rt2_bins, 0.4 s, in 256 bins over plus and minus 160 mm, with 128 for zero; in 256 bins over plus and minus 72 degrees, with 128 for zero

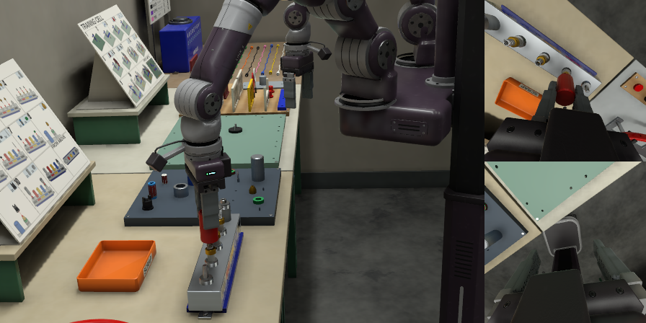R 351 -80 155, 0 0 -100, 0 -100 0, 94. L 203 605 127, 4 -5 -100, -74 67 -6, 31. Base. Camera -443 1526 648, 49 -80 -35, -86 -50 -6

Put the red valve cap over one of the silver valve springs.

0 128 128 128 128 128 128 0 128 128 107 128 128 128 254 128 128 128
